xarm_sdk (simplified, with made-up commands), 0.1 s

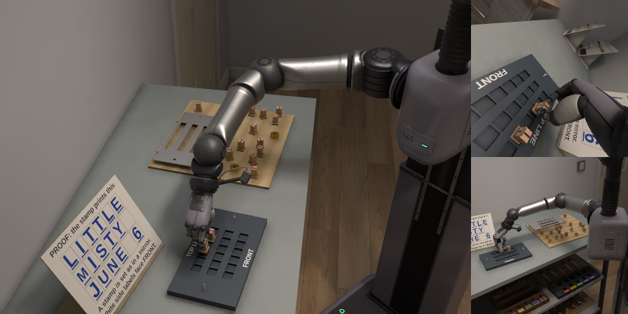R 604 -184 55, 0 1 -100, 83 56 0, 3, tips 13 29 104, 13 51 105, 6 37 53, -8 36 47. Base. Camera 1098 513 935, -51 -61 -61, -77 64 0
arm.set_servo_cartesian([604.1, -183.7, 54.9, 179.8, -0.3, 124.0])
arm.set_gripper_position(31)
arm.move_thumb(12.8, 28.7, 104.1)
arm.move_index(13.0, 51.1, 104.9)
arm.move_middle(5.7, 37.4, 53.0)
arm.move_ring(-8.5, 35.9, 46.8)
base.move(0.0, 0.0, 0.0)

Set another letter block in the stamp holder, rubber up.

arm.set_servo_cartesian([603.5, -184.7, 47.3, 179.1, -0.5, 123.6])
arm.set_gripper_position(0)
arm.move_thumb(13.8, 41.0, 99.6)
arm.move_index(14.9, 38.6, 100.4)
arm.move_middle(5.7, 37.5, 53.0)
arm.move_ring(-8.5, 35.9, 46.7)
